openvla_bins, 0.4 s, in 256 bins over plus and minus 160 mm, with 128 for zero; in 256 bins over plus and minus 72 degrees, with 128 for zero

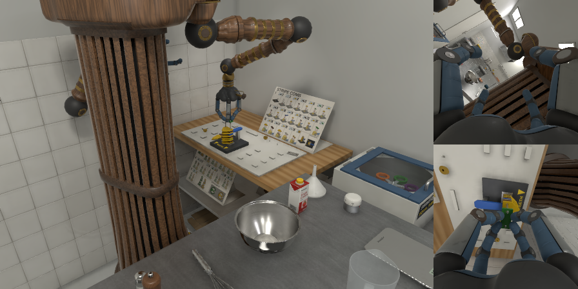R 66 -149 1831, 3 90 43, -100 3 0, 20, tips 0 -18 179, 21 8 179, 4 22 178, -20 -6 178. L -251 -431 1647, 65 2 -76, 1 -100 -1, 138, tips 0 79 179, 78 0 179, 0 -79 179, -78 0 179. Base. Camera 1714, -2 -90 -44

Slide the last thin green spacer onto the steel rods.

128 151 139 128 128 128 7 128 128 128 128 128 128 128 128 128 128 128 128 128 128 128 128 128 128 180 128 128 128 128 128 128 128 128 128 128 128 128 128 128 128
